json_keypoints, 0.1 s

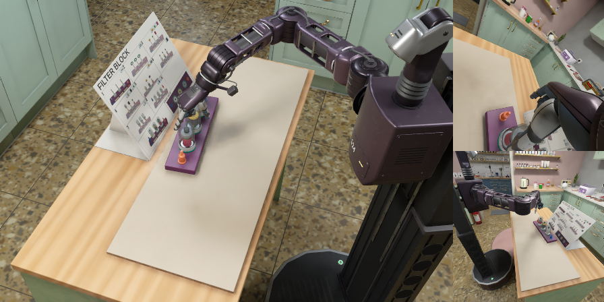R 496 -264 182, 1 0 -100, 92 38 1, 60, tips 13 -10 103, 13 89 104, 6 36 62, -8 34 54, -18 33 48. Base. Camera 562 750 1168, -11 -67 -74, -99 13 4
{"arm": {"points": [495.0, -263.8, 301.6, 458.7, -279.5, 181.4, 532.9, -248.7, 181.8], "thumb": [12.7, -10.4, 103.1], "index": [12.9, 88.7, 103.9], "middle": [5.7, 36.3, 61.6], "ring": [-8.4, 33.5, 54.4], "little": [-17.8, 32.9, 48.3]}, "base": [0.0, 0.0, 0.000]}

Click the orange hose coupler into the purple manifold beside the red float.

{"arm": {"points": [488.5, -266.1, 307.8, 451.5, -281.8, 187.8, 525.9, -250.8, 187.9], "thumb": [12.7, -10.7, 103.0], "index": [12.7, 88.7, 104.2], "middle": [4.7, 36.3, 62.2], "ring": [-8.4, 33.6, 54.7], "little": [-17.7, 32.9, 49.4]}, "base": [-0.1, 0.0, 0.000]}
